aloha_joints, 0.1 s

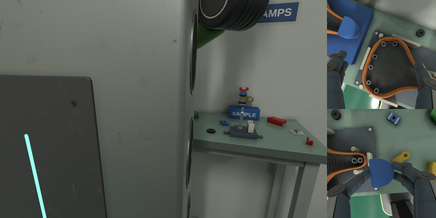R joints -45 4 83 16 -46 126, 452 129 119, 35 -4 -94, -9 -100 1, 37, tips 0 -27 145, 12 27 146, -12 27 146. L joints 31 2 90 43 -86 60, 518 383 145, 39 12 -91, 20 -98 -5, 126, tips 0 75 145, 12 -74 147, -12 -74 147. Torso joints 813. Base. Camera -285 -133 285, 94 21 -28, 22 -98 0
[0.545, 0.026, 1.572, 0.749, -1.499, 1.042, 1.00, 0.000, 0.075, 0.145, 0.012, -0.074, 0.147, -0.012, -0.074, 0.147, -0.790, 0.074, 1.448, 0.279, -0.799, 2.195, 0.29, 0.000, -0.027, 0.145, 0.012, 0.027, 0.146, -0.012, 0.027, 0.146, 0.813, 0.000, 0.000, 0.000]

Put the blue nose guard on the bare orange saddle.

[0.546, 0.027, 1.571, 0.749, -1.499, 1.042, 1.00, 0.000, 0.075, 0.145, 0.012, -0.074, 0.147, -0.012, -0.074, 0.147, -0.803, 0.124, 1.378, 0.264, -0.777, 2.212, 0.18, 0.000, -0.012, 0.141, 0.012, 0.014, 0.143, -0.012, 0.015, 0.143, 0.813, 0.000, 0.000, 0.000]
